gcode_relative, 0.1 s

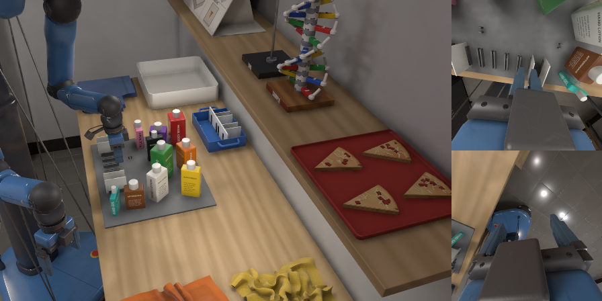R 439 -299 152, 0 0 -100, 0 -100 0, 94. L 272 170 121, 2 3 -100, 71 -70 -1, 14. Base. Camera 1169 -848 1133, -33 73 -59, 90 44 4

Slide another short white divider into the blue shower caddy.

T2 G91 G1 X-1.8 Y-8.2 Z-5.5 A-0.4 B0.5 C0.0 S13.7
